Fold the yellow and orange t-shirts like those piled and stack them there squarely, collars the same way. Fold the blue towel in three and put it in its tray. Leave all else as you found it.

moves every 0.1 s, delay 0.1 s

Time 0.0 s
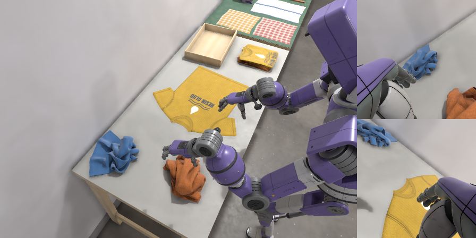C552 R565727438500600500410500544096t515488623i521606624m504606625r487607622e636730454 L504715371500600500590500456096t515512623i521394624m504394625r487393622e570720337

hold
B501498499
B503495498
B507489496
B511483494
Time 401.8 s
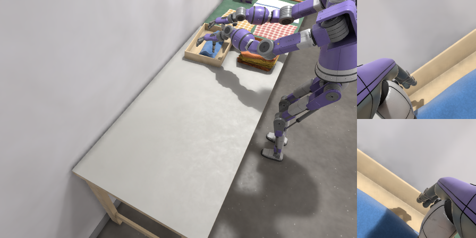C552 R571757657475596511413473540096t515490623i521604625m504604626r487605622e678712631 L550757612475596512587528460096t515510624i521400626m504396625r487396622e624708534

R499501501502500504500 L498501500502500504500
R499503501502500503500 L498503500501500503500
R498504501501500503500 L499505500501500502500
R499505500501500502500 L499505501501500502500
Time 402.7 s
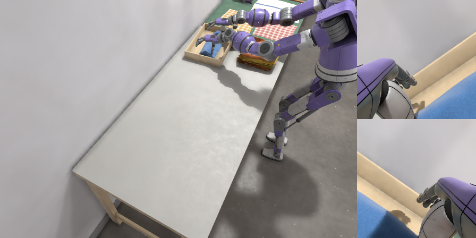C552 R570759658469594514414466539096t515490623i521604625m504604626r487605622e679714629 L549759613469594514585534460096t515510624i521400626m504396625r487396622e625709534

R500506500 L500506500
R500506500 L500507500
R500504500 L500505500
R500504500 L500504500
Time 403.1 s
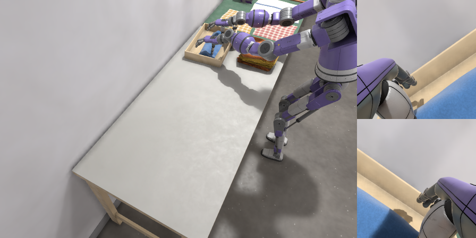C552 R570761658469594514414466539096t515490623i521604625m504604626r487605622e679714629 L549761613469594514585534460096t515510624i521400626m504396625r487396622e626710535

R500503500
L500501500
Lt500501500
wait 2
R500501501 L500501500
R501501500t501499500 L501501500
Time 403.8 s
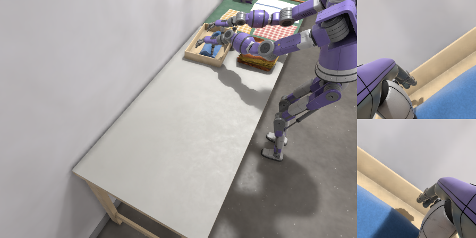C552 R570762658469594514414466539096t515490624i521604625m504604626r487605622e678714629 L549762613469594514585534460096t515510624i521400626m504396625r487396622e626710535

R502501499 L502501499
R504501499 L504501498
R505501498t500499499 L504501498t500502500
R505501498e506503503 L504501498
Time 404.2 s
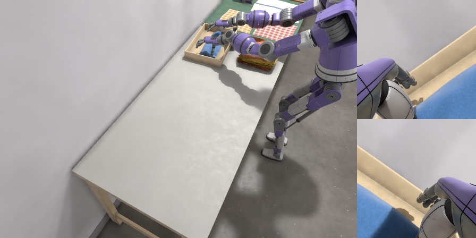C552 R571762658469594514414466539096t516490624i521604625m504604626r487605622e680715629 L550762612469594514585534460096t515509624i521400626m504396625r487396622e627711533

R504500498e506502503 L504501498
R504500498e505503502 L504501498t501503499
R504501498e505504501 L504500498
R504501498t500500499e505504501 L504500498
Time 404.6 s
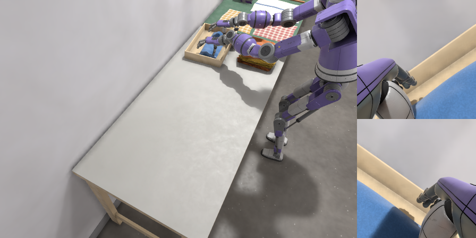C552 R573762657469594514414466539096t515490623i521604625m504604626r487605622e683717630 L552762611469594514585534460096t515510623i521400626m504396625r487396622e627712531

R504500498t500501500e505503501 L504501498
R504500498t500503501 L505501498
R503500498t500504501 L504500498t500502499
R504501498t500503501 L504500498
